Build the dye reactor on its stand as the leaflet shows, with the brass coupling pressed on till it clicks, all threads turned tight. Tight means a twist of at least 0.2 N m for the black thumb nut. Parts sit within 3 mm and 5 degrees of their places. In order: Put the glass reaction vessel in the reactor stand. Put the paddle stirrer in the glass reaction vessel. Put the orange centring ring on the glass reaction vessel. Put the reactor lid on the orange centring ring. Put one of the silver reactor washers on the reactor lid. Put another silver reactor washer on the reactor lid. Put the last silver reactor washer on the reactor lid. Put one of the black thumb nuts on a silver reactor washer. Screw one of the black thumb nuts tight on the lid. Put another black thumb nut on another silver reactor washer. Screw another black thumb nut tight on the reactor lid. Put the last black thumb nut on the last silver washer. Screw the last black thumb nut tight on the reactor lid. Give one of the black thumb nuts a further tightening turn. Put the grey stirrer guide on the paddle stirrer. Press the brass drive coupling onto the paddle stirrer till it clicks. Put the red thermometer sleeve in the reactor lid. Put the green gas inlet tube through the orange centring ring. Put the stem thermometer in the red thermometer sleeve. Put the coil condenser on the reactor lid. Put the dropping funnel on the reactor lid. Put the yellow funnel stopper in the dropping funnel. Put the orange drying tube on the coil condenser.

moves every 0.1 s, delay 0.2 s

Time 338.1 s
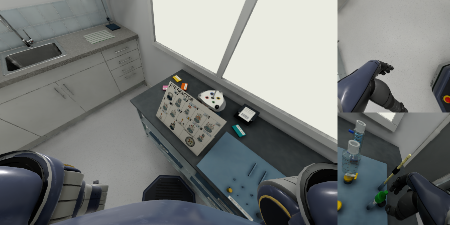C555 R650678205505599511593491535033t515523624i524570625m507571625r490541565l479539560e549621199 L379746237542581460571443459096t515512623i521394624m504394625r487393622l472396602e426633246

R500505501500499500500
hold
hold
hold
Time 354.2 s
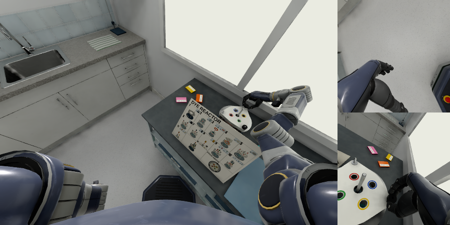C556 R621648363489599502448492585018t515530624i524562625m507564625r490543556l478542551e588601291 L379746236542581460571443459096t515512623i521394624m504394625r487393622l472396602e426633245

hold
R499499499500501499500t501509498i499496499m500496499
R499499499500501497500t500499500i500499500m500499500
R498499499500500496500t500498500i500501500m500501500
R498500499499500496500t500498500i500503500m500503500
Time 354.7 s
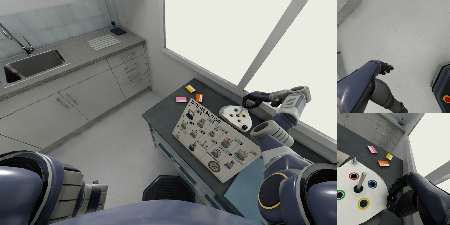C556 R621648363490599502448493585019t515529624i524562625m507564626r490543556l478542551e587602291 L379746236542581460571443459096t515512623i521394624m504394625r487393622l472396602e426633245

R499500499499500496500t500497500i500504500m500504500
R500499499499500496500t500495500i500507500m500506500r500499502l500499501
R499499499499500497500t500496500r500500504l501497503
R499500500499500497500r500499503l500499503
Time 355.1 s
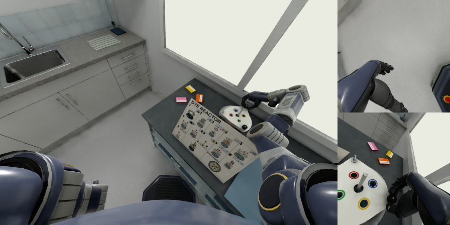C556 R621649363496600501448497585026t515526624i524566625m507568626r490543556l478542551e585604290 L379746236542581460571443459096t515512623i521394624m504394625r487393622l472396602e426633245

Ri499502500r500498506l501499505
hold
Rr500500503l501499504
Rr500500502
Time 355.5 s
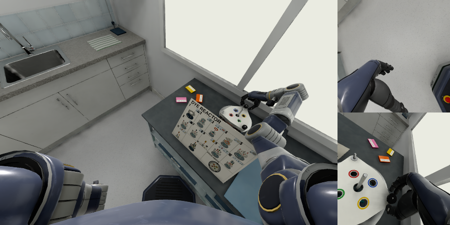C556 R621649364500600500448500585033t514523624i524571625m507571626r490541562l478540556e584604290 L379746236542581460571443459096t515512623i521394624m504394625r487393622l472396602e426633245

Rt501505500i500496500m499495500r500500503l500500502
Ri500495500m499494500
R500499498500501500500t500505500i500495500m500494500r500500501
Rt500504500i500495500m500494500
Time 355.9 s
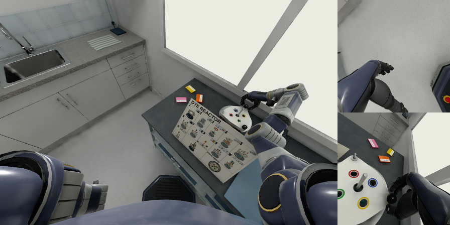C556 R621649364499600500448500585027t515526624i524568625m506568626r490540566l478539559e584604290 L379746236542581460571443459096t515512623i521394624m504394625r487393622l472396602e426633245

R499499499500505500500t500504500i500495500
R499499499500522499500t501508498i500496499m500495498r500500499l501500499
R499500499500539499500t502517494i499493497m500492495r500500497l501500497
R499500498500547500500t502520493i499493497m500490495
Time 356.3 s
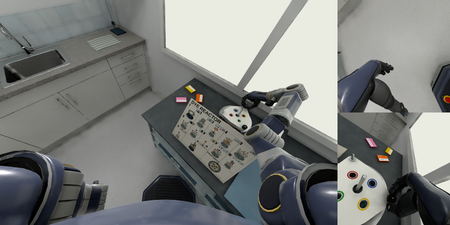C556 R621649364500600499462500592020t515528625i524563626m506564626r490540566l478539559e580609289 L378746236542581460571443459096t515512623i521394624m504394625r487393622l472396602e426633245

R499499499500549500500t503522492i498492497m499489495r500500497e464524489
R500499499500550500500t504523492i498490497m499487495r500500497l501500498
R500499499500549500500t504524491i498489496m499486494l501501498
R500499499500549499500t504523491r500500497l501501498
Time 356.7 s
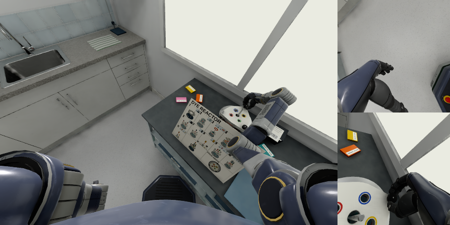C556 R621649363499600500541501591017t515532624i523564625m506564625r490540562l479540556e566620284 L379746236542581460571443459096t515512623i521394624m504394625r487393622l472396602e427633245

R500499499500550499500l500500498
R500499499500550500500r500501497l500500498
R500499499500549500500
R500499499500549500500i498488496r500501498l500501498
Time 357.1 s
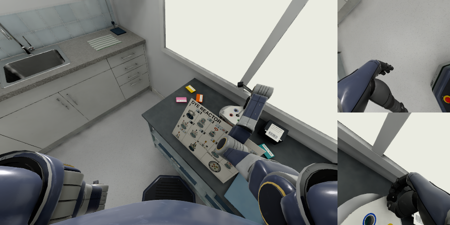C556 R621649364499600500588500547017t515532623i524564625m506564625r490540559l479540553e558619287 L379746236542581460571443459096t515512623i521394624m504394625r487393622l472396602e427633245

R501499498499549500500
R501498498499544500500r500501498
R501499498500539500500
R500499498500531499500
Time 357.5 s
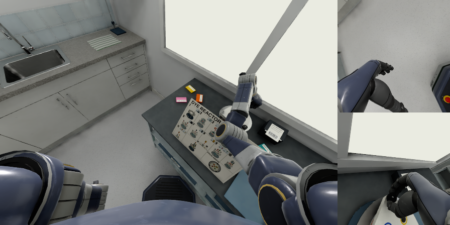C556 R621649364500600500598500479017t516532623i524564625m506564625r490541557l478541552e559607299 L379746236542581460571443459096t515512623i521394624m504394625r487393622l472396602e427633245

R500498498500517500500
hold
hold
R500498497500498500500t501520493i498490497m500489496r499501499l500501499
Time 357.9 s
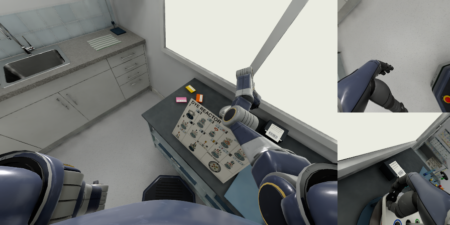C556 R621649363500600500587500451017t516531623i524564625m506563625r490542556l478541551e563597305 L378746236542581460571443459096t515512623i521394624m504394625r487393622l472396602e426633245

R500499498500495500500t500508498i499496499m500496499r500501500l500501500
R500499498500483500500t499500500i500501500m500501500r500499500l500500501
R500499498501469500500t500498500i500502500m500502500r500499500l500499501
R499499498501461500500t500498500i500503500m500503500
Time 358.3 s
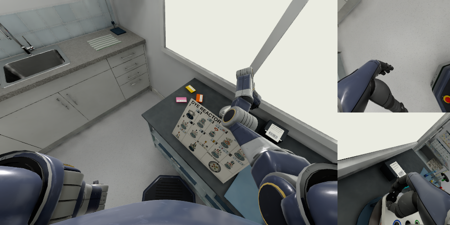C556 R621649363500600499592500461019t516530624i524564625m506564625r490542556l478542551e561601303 L379746236542581460571443459096t515512623i521394624m504394625r487393622l472396602e427633245

R500499498500454500500
R500500499500449500500
R501500499501448500500
R501499499501447500500
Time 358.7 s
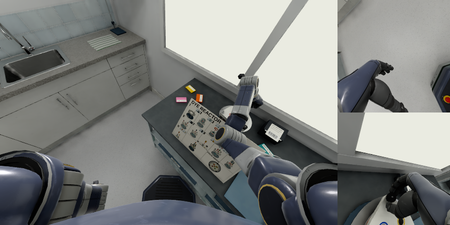C555 R621649363500600499596501527024t517528624i524568625m506567625r490541556l478541552e557616290 L379746236542581460571443459096t515512623i521394624m504394625r487393622l472396602e427633245

R501499499501447500500i500499500
R500499499501448500500
R500499499501448501500
R501499500501447501500
